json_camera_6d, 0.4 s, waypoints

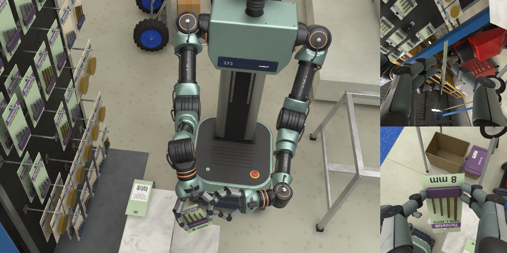R 21 291 1349, 20 94 28, -94 26 -21, 62, tips 0 -40 145, 12 39 147, -12 40 146. L 88 267 1463, -97 11 -21, 6 97 25, 28, tips 0 23 145, 12 -21 147, -12 -22 146. Camera 1741, 2 -65 -76
{"right": {"position": [0.021, 0.291, 1.349], "rotation": [0.270, 0.221, -0.937, -0.942, 0.261, -0.209], "gripper": 0.062, "thumb": [0.000, -0.040, 0.145], "index": [0.012, 0.039, 0.147], "middle": [-0.012, 0.040, 0.146]}, "left": {"position": [0.088, 0.267, 1.463], "rotation": [-0.229, -0.233, 0.945, 0.059, 0.966, 0.252], "gripper": 0.028, "thumb": [0.000, 0.023, 0.145], "index": [0.012, -0.021, 0.147], "middle": [-0.012, -0.022, 0.146]}}

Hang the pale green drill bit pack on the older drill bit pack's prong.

{"right": {"position": [-0.028, 0.274, 1.356], "rotation": [0.408, 0.377, -0.832, -0.910, 0.236, -0.340], "gripper": 0.048, "thumb": [0.000, -0.028, 0.144], "index": [0.012, 0.030, 0.146], "middle": [-0.012, 0.030, 0.145]}, "left": {"position": [0.110, 0.271, 1.474], "rotation": [-0.183, 0.006, 0.983, 0.119, 0.993, 0.016], "gripper": 0.028, "thumb": [0.000, 0.023, 0.145], "index": [0.012, -0.022, 0.146], "middle": [-0.012, -0.022, 0.146]}}
